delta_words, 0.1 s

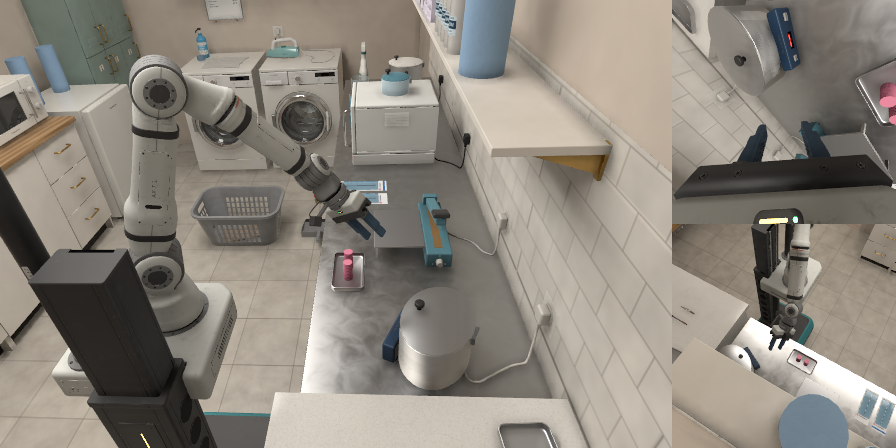R 58 658 889, 64 77 -9, -59 56 58, 48. Camera 918, -3 58 82, 100 6 0

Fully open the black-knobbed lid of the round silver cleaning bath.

R right 11 down 28 near 44 tipnear 8 cw 5 tipleft 3
